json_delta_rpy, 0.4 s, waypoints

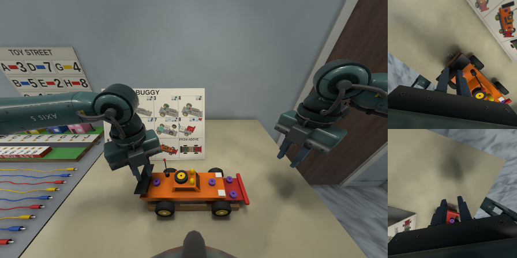R 362 -258 163, 1 0 -100, -86 -52 -1, 25. L 341 140 124, 0 0 -100, 51 -86 0, 18. Base. Head 0 35. Camera 117 0 432, 82 0 -57, 0 -100 0

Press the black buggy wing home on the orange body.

{"right": {"position": {"x": 0.0, "y": 0.1, "z": 0.0}, "rotation": {"roll": -0.5, "pitch": 0.6, "yaw": -0.5}}, "left": {"position": {"x": -0.2, "y": -0.7, "z": -13.8}, "rotation": {"roll": 0.0, "pitch": -0.3, "yaw": -0.4}, "grip": 0.00}, "base": {"forward": 0.1, "left": 0.0, "turn_left": 0.0}, "head": {"pan": 0.2, "tilt": 0.0}}
